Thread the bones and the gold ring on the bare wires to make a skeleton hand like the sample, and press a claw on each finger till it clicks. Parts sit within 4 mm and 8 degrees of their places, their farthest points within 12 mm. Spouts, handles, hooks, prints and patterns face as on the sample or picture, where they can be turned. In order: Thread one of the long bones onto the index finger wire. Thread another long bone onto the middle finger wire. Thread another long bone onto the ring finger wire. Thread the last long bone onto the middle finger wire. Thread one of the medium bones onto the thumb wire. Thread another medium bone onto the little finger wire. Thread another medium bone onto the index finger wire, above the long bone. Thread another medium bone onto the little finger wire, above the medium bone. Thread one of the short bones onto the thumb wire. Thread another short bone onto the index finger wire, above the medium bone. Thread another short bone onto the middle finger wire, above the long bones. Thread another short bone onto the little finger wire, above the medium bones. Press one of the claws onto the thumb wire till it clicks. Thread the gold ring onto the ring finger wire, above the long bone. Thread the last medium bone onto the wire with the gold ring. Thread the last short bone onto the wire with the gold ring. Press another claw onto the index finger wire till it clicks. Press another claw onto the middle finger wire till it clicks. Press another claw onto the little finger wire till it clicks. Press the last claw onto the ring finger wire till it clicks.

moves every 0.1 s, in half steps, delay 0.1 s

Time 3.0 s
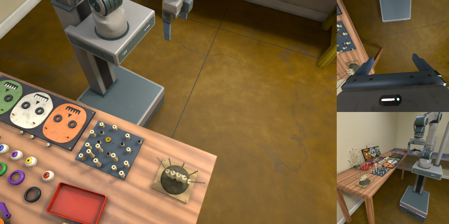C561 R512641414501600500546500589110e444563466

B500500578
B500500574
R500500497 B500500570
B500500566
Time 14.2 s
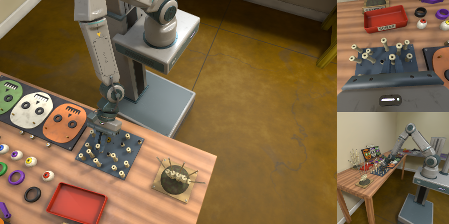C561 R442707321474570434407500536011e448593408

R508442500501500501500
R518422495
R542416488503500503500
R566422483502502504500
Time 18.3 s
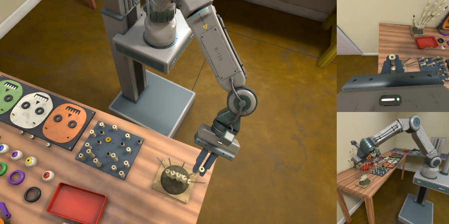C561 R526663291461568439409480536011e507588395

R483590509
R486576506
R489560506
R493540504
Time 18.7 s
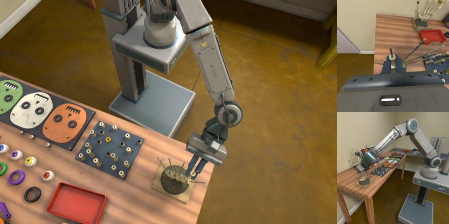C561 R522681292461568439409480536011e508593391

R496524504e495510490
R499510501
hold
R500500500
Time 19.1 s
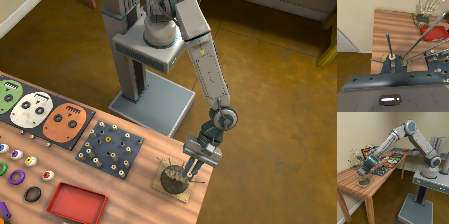C561 R521687293461569439409480536011e508595389

hold
R500500500500500500510
R500500500500500500506
hold
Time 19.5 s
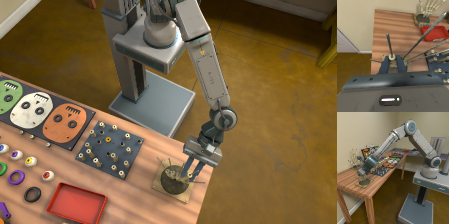C561 R521687293461569439409480536020e508595389

hold
R500498503
R505498513
R508500527
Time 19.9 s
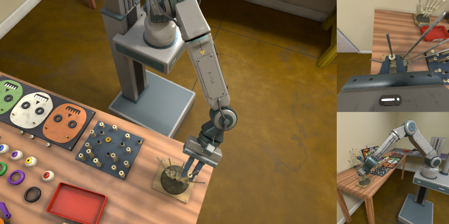C561 R521687293461569439409480536017e508595389

R506500552
R493502571500500497509
R456502563498500493500
R415504543497500492500
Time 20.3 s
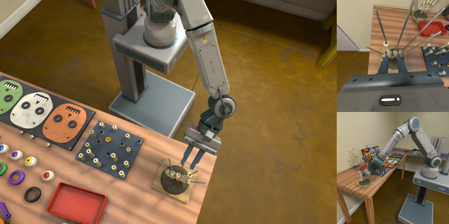C561 R521688304462569438409482536026e509590394

R392506530497500492500e448468531
R390506528498500490500e446474528
R390504528498500490500e447476527
R390504528497500492500e448480525
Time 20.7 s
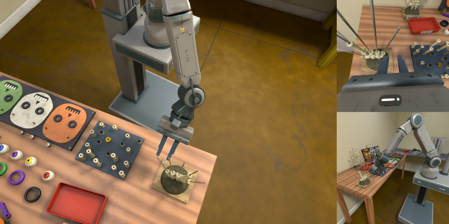C561 R499689311466570437408488536026e499583401

R393506528497500492500e445484523
R393506528497500492500e440488523
R393506528498500490500
R397508527497500492500
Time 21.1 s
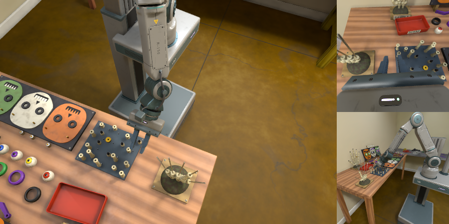C561 R476690316471570435407495536026e488579406

R416516516498500493500
R441528504498500496500
R467530494
R484524493499500499500
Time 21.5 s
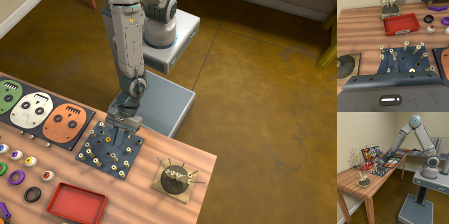C561 R460694319474571435407499537026e474580408

R496512496
hold
hold
hold
R500506497
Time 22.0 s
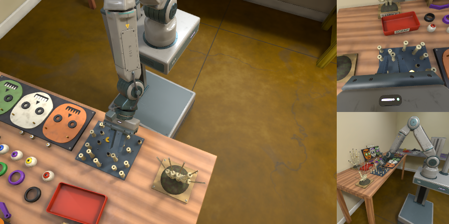C561 R459697318474571434407500537026e471583406

R497516492
R494530486
R491538483
R491538483499500499500
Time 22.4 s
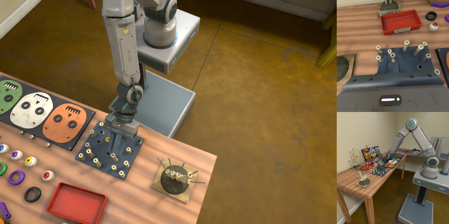C561 R458701316474571434407500537026e469585403

R493532485
R495524490
R498516493
R498508496
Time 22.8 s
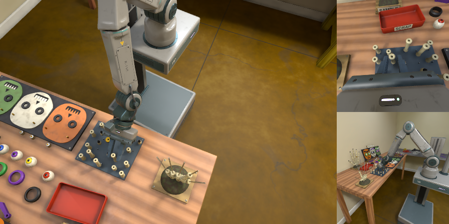C561 R457707313475570434407501537026e465591398

hold
hold
R501498501500500500474
hold
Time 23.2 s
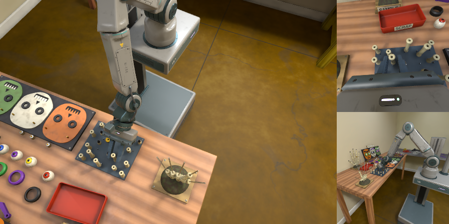C561 R456708313475570434407501537026e465592397

hold
hold
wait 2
R500486500
R501470499
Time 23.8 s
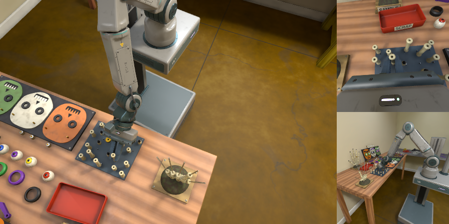C561 R457708313475571434407501537011e465592397

R513444498
R528424496
R552418494501500501500
R573422490
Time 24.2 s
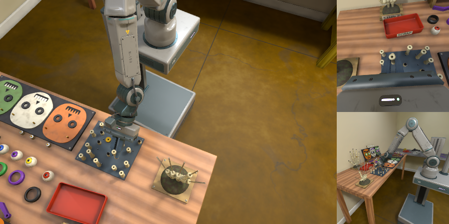C561 R459697313475570434407501536011e471585403

R585426486500500503500
R585426489500502503500e586470535
R585426489e567474536
R585426489501500501500e546478536
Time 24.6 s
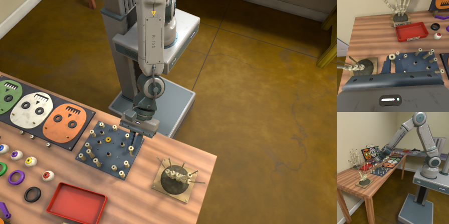C561 R476681311474570434407500537011e490577410

R583426488501500501500e528482532
R585428489e516486526
R585428489501500501500e512490522
R585428489e512494517
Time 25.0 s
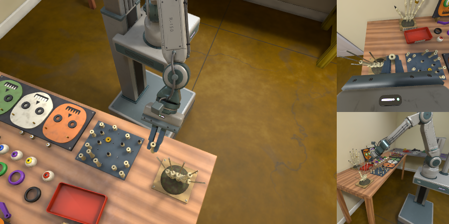C561 R496664308473570434407499537011e498573417

R585430489
R582432489
R570440490501500501500
R555450491
